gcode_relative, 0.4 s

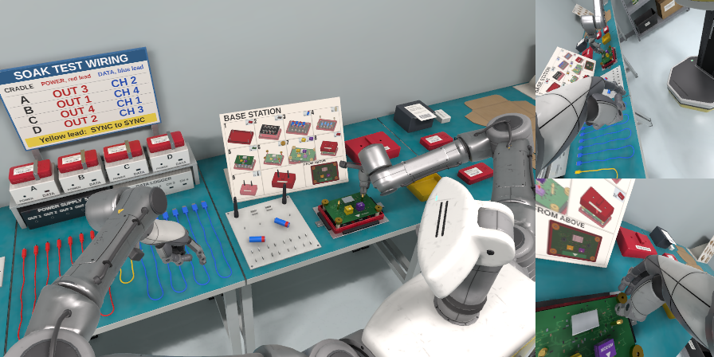R 614 -374 55, 0 2 -100, 63 -78 -1, 25, tips 15 30 134, 26 71 135, 7 72 135, -11 43 71. L 513 321 231, 0 15 -99, -6 99 14, 0, tips 27 -85 102, 31 -119 131, 6 -44 70, -11 -41 63. Base. Camera -113 455 998, 65 -40 -65, -54 -84 -1

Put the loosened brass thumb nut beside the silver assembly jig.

T1 G91 G1 X0.7 Y0.0 Z0.3 A-0.3 B-0.1 C-5.8 S25.3
T2 G91 G1 X-0.1 Y0.3 Z0.0
